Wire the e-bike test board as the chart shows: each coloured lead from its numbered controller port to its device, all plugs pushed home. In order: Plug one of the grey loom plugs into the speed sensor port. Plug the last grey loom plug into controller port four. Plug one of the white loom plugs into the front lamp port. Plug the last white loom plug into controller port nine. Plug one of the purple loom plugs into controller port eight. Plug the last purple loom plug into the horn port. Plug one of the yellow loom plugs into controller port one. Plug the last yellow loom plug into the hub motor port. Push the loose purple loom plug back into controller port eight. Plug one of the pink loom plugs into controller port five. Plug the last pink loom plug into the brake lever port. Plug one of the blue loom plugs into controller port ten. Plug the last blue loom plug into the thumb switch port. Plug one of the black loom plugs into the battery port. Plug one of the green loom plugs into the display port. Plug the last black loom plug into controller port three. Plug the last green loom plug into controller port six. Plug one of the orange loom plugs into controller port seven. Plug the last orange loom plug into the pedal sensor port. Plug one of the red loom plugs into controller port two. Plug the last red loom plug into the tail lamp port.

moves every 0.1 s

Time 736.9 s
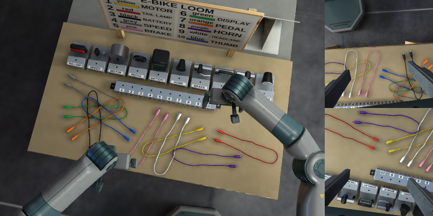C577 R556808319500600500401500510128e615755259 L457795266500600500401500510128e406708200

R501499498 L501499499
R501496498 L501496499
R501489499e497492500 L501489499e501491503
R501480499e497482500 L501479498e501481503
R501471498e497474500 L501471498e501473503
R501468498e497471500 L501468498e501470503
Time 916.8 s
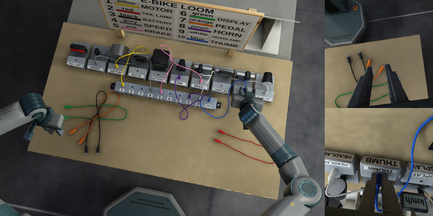C577 R591864354511579561402500519012e615781238 L393824297497599483402501519028e326749258

hold
hold
hold
R499493495 L504507500496499501500
R498480487 L511520499490497503500
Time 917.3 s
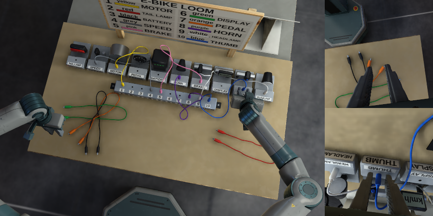C577 R590862352511579561402500519028e615781238 L393825297497598481402501518028e326749259

R496464476499500500500 L517534498482494504500e533507541
R495451465498500500500 L522543497475492504500
R493444457494500501500e522466476 L524546497470490504500
R494440451490500502500e519460479 L524547497468489503500
R494442445484500503500 L524548497468489502500
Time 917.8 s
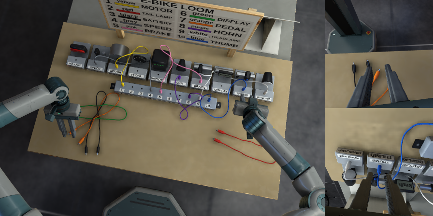C577 R589843338511582556402500519028e623771229 L402842296497584446400500506028e342755277

R495446439480499504500 L523549497469489501500
R497453432477499505500 L522548497473490501500
R498461425475500506500 L519545497480493500500
R499470419473500506500 L514535497488495500500
R499479415472500506500e509480480 L508521498494498500500e518521505
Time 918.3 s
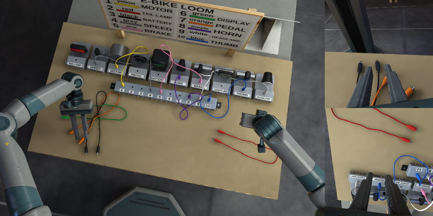C577 R588826310505596528402500519028e629758220 L409860296504562422400500495028e361773290

R499487412472500506500e509485480 Le511509504
R498493411472499505500e508489479 L501502499500500500500
R499496412474499505500
R499498414476500505500
R499499421481500504500
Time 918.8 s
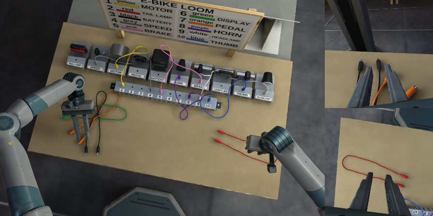C577 R588824279499600497402500518028e633754208 L410862296504561421400500494028e363775290

R499499432485500503500
R499499449
R499499469494500501500
hold
hold
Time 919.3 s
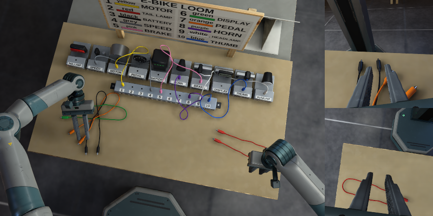C577 R588824260497599484402500518028e636755199 L410862296504562421400500494028e363775290

hold
hold
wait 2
L499500499
L498500499
hold
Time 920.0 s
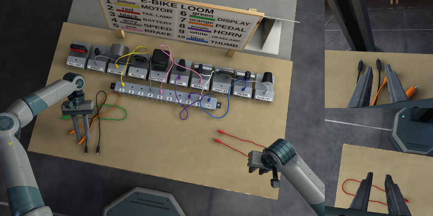C577 R588824260497598483402500518028e636755199 L410862296504562421400500494028e363776290

hold
L499499499
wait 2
L500506487
L501514475
L502520467
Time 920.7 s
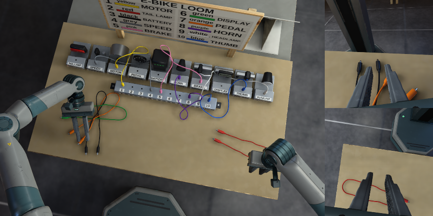C577 R588824260497598483402500518028e636755199 L410864293504562421400500494028e362776289

L502522469
L502520476
L501518485
L500511492
hold
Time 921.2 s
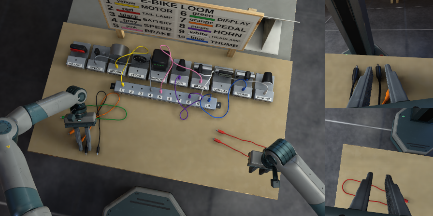C577 R588824260497598483402500518028e636755199 L411871284504561421400500495028e359781287

hold
L499500499500500500472
hold
hold
hold
hold
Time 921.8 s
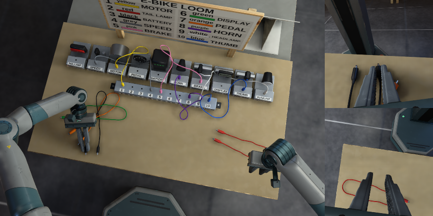C577 R588824260497598483402500518028e636755199 L411872284504561421400500494012e360781287

hold
L500483499e498487502
L500466501501500500500
L502445507504501500500
L504434514507501500500
L507427525511502500500
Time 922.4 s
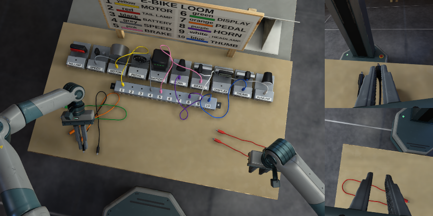C577 R588824260497598483402500518028e636755199 L411858286504565424400500495012e355771286

L510425534513502500500e499453504
L512426542514502500500e504453506
L514427546515502500500e510453507
L514428548517503501500e513455507
L514427549519503501500e514456506
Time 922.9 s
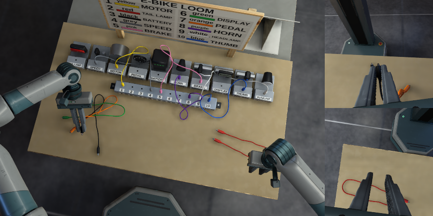C577 R588824260497598483402500518028e636755199 L415832301502577436400500497012e355752287

L514427549520503500500e515454504
L514427548520503500500
L513425545521503499500
L512422541521503500500
L510419532521503499500e509455493
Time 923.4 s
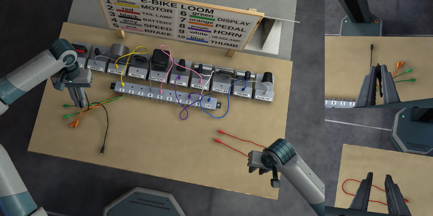C577 R588824260497598483402500518028e636755199 L421799322499593463400500502012e360734288

L507416524521503499500e506454489
L503414514521503499500e500455484
L501412507521503499500e498456481
L500411502520503499500e498457479
L500411500520503499500e500456477
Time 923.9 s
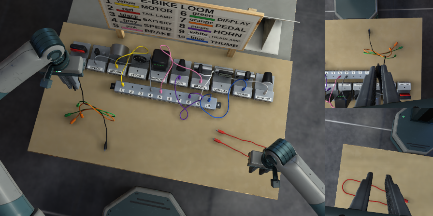C577 R588824260497598483402500518028e636755199 L423765329499600491400500506012e360716281

L503411497519503499500e504450473
L508412494518503498500e508450474
L520416489517502498500e515453477
L531424483515502498500e521458482
L543438478513502499500e527463487
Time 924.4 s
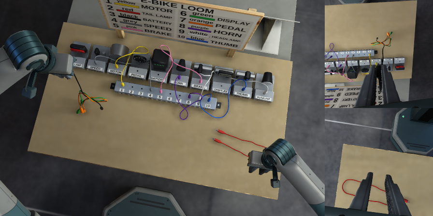C577 R588824260497598483402500518028e636755199 L427733327501599514400500510012e363697271

L547452476511502499500e528468490
L536471481508501499500
L520485488
hold
hold
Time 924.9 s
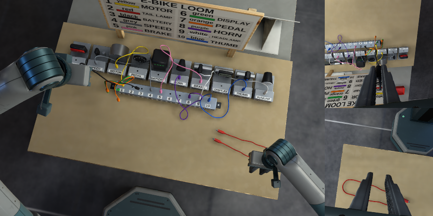C577 R589824260497598483402500518028e636755199 L442718320502597526401500511012e371688268

hold
hold
hold
hold
hold
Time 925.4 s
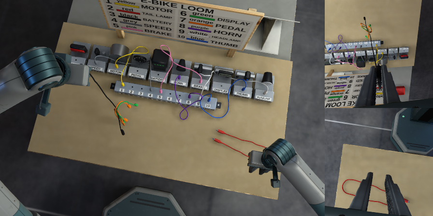C577 R589824260497598483402500518028e636755199 L442718321503597526401500511012e370688268

hold
hold
hold
hold
hold
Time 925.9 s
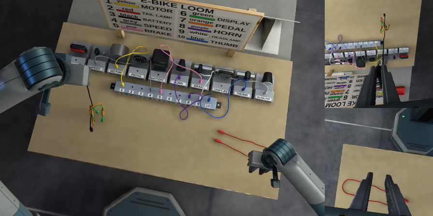C577 R588824260497598483402500518028e636755199 L442718321503597526401500511012e371688268

hold
hold
hold
hold
hold
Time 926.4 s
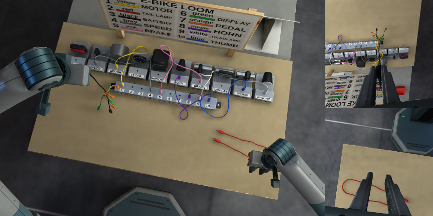C577 R588824260497598483402500518028e636755199 L442718321503597526401500511012e371688268

hold
hold
hold
hold
hold
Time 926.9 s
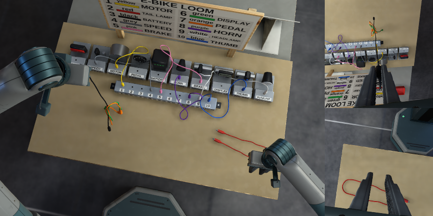C577 R588824260497598483402500518028e636755199 L442718321503597526401500511012e370688268

hold
hold
hold
hold
hold
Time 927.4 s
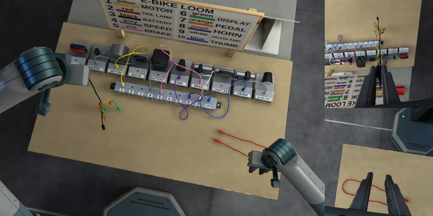C577 R588824260497598483402500518028e636755199 L442718321503597526401500511012e370688268

hold
hold
hold
hold
hold
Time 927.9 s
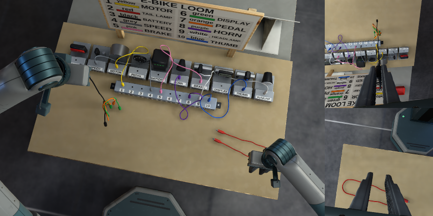C577 R588824260497598483402500518028e636755199 L442718321503597526401500511012e370688268

hold
hold
hold
hold
hold
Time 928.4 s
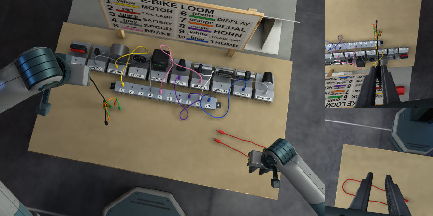C577 R588824260497598483402500518028e636755199 L442718321503597526401500511012e370688268

hold
hold
hold
hold
hold
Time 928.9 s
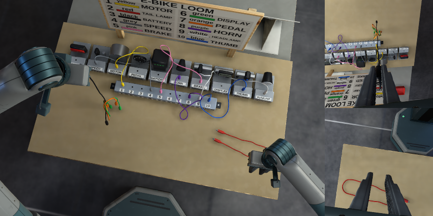C577 R588824260497598483402500518028e636755199 L442718321503597526401500511012e370688268

hold
R483501508502497500500
R466503517504494499500
R448505526506490499500e486499548
R438506532508487499500e481499557
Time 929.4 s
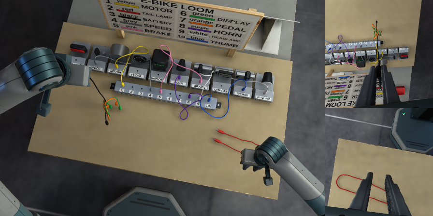C577 R581825264498599486401500513028e634755207 L442718320503597526401500511012e371688268

R432507534510485499500e477499560
R429507536511483500500e474503561
R428508535512482501500e470504560
R428507536513481502500e466506559
R427508536514479503500e465507555
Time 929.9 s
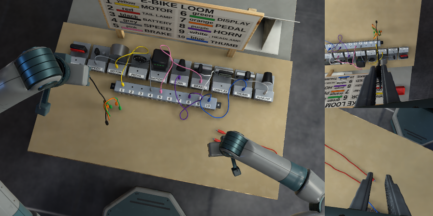C577 R553829279500600500401500490028e623755231 L442718321503597526401500511012e370688268

R427508537515478503500
R427508538515478504500
R427508538515477505500
R427508538515477507500
R427508538514476507500e464518535
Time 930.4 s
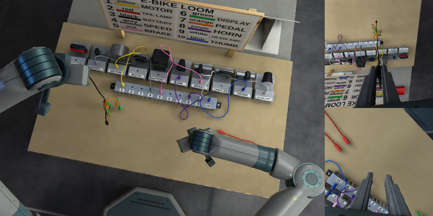C577 R523832294492598518408500460028e607760251 L441718321503597526401500511012e371688268

R427508538514476508500e464517532
R427508539514476509500e462517530
R427509538513477510500
R427508538512478510500
R427508538511479510500
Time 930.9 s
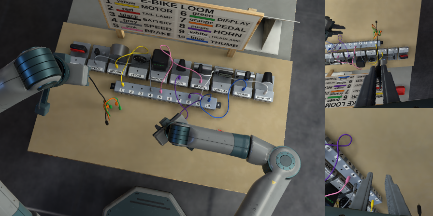C577 R493836309473592529426500432028e592767263 L441718321503597526401500511012e370688268

R428509538510479510500
R430513538509480511500e458525520
R433519537508482511500e456527518
R441530532507484510500
R452540526507486509500
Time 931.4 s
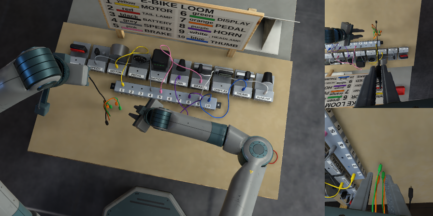C577 R465842324453584528448499415028e574777271 L441718321503597526401500511012e370688268

R468546518505490507500
R482544511504493505500
R493531505
R499517501
hold
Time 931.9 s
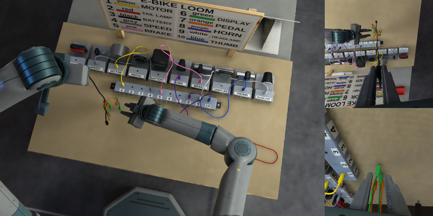C577 R456857329445579526457500410028e567789271 L441718321503597526401500511012e370688268

hold
hold
hold
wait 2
R502499499
hold
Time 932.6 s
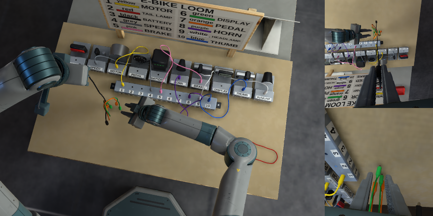C577 R456858329445579527457500410028e567789271 L441718321503597526401500511012e370688268

hold
hold
R494507502501500501496
R488516506
R483523508
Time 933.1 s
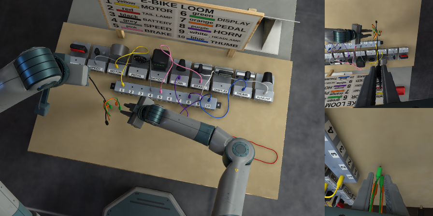C577 R454861330444578527457500410024e565791271 L441718321503597526401500511012e370688268

R482524508501500501500
R485520506e479511502
R489515504
R494508503
R497504500500500500500
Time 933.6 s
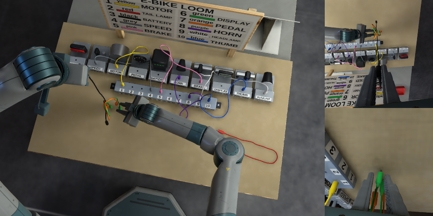C577 R448868333443578527457500410024e558795271 L441718321503597526401500511012e370688268

hold
hold
R501499499
R501498499500500500476
hold
hold
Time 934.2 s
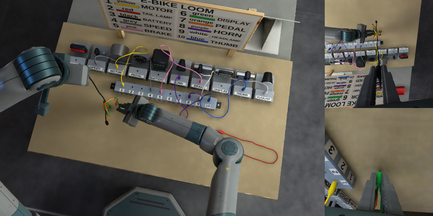C577 R448868333443578527457500410012e557795272 L441718321503597526401500511012e370688268

hold
hold
hold
hold
R509492492 L497497498
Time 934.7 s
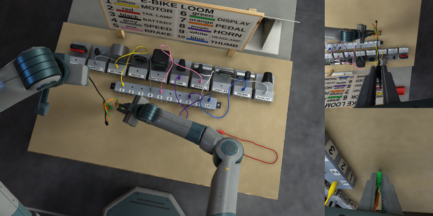C577 R448869333444578527457500410012e557795272 L441718321503597526401500511012e370688268

R519486485500500499500 L492496498
R531479478499501498500 L488495498
R538477473498501495500 L486495497
R544478471496502493500 L484494498
R548481470495502492500 L482494498e491499492
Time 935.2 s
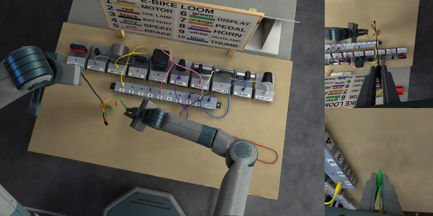C577 R460862325447581527455501411012e570790269 L436717320503597526401500511012e367689267

R551485471494503491500e536475492 L480493498e490495487
R553489471494503490500e534474491 L479493498e490495487
R555491472494503489500 L478492497e489499490
R556493472493503488500 L477492498e489502494
R557495473492504488500 L477493498e489504495
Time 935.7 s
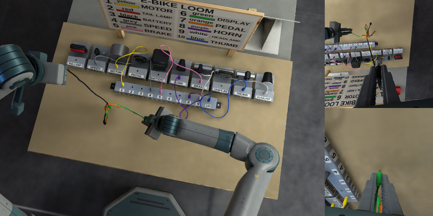C577 R481857315460589523451501413012e584781265 L428715320503597526401500511012e362688262

R557495473492504488500 L477493498
R557495473492504488500 L477493498
R557495473492504488500 L478492498
R557495473492504488500 L478492498
R557495473492504489500e524481484 L478493498e491499492
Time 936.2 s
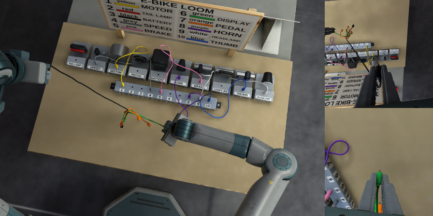C577 R503855305476596515446500416012e596773260 L418712320503597526401500511012e357690259

R556495473493503490500e525481482 L478493498e492495488
R556495473493503490500 L479493498e492495488
R555495474494503491500 L481493497
R553494475494503492500 L483494497
R547496478496502494500 L485495498
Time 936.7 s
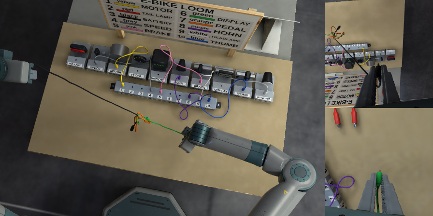C577 R526853295489599508443500418012e606766251 L410710320503597526401500511012e353689255

R538497481497501496500 L487496499
R525498488 L491496499
R513498493
R505499497499500499500
hold
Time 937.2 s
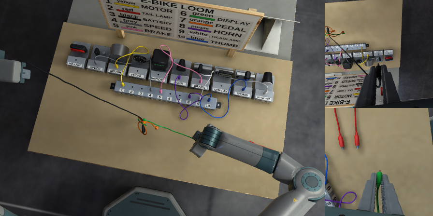C577 R536853290492600505442500419012e612764245 L406709320503597526401500511012e351690254

hold
R500499499 L500499498
hold
hold
R499499499 L501499497
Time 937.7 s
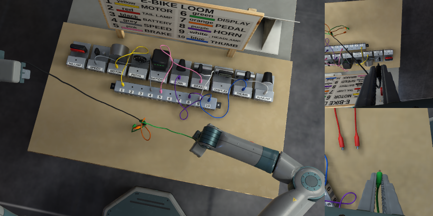C577 R536853290493600505442500419012e612764245 L406709320503597526401500511012e351690254

R499499499
hold
hold
hold
hold
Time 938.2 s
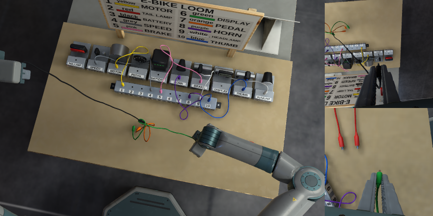C577 R536853290493600505442500419012e612764246 L406709319503597526401500511012e351690254

hold
hold
hold
hold
hold
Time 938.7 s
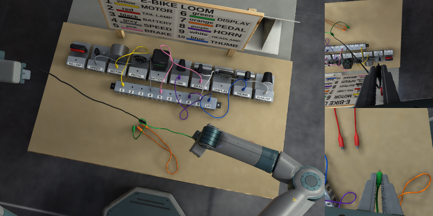C577 R536853290493600505442500419012e612764246 L406709319503597526401500511012e351690254

hold
R511498500501501500500 L497494499
R523496500501503501500 L494489499
R534494501504512504500 L492484500
R539494501507520507500 L492483499
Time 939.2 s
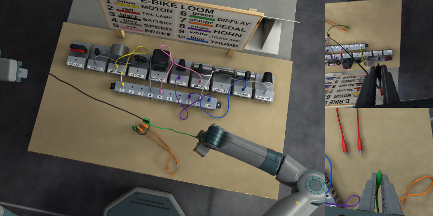C577 R541852291492599506439500421012e616764241 L405707320503597526401500511012e352689254

R540494501507522508500 L491483500
R536495502506518506500e525498461 L491484500
R525496501504511504500 L493488500
R513497501
hold
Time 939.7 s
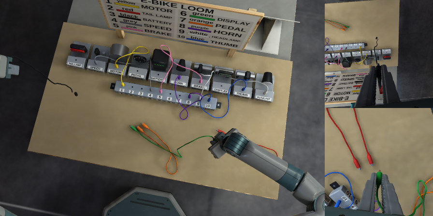C577 R554850291486598516423500437012e625764227 L402702320503597526401500511012e353688253

hold
hold
hold
hold
hold
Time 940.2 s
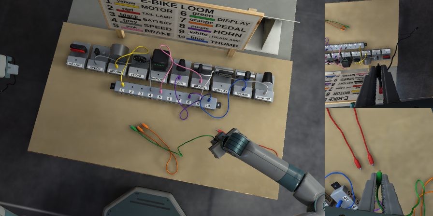C577 R554850292486598516422500437012e625764226 L402702320503597526401500511012e353688253

hold
hold
hold
hold
hold
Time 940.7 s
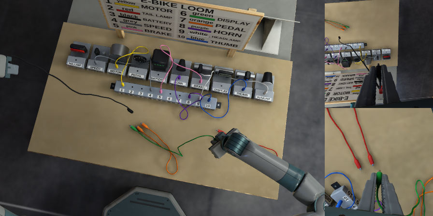C577 R554850292486598516422500437012e625764226 L402702320503597526401500511012e353688253

hold
hold
hold
hold
hold
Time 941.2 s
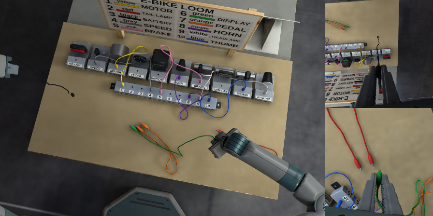C577 R554850292486598516422500437012e625764226 L402702320503597526401500511012e353688253

hold
hold
hold
hold
hold
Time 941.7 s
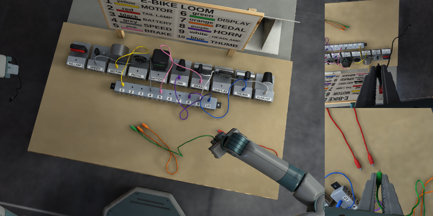C577 R554850292486598516422500437012e625764226 L402702320503597526401500511012e353688253

hold
hold
hold
hold
hold
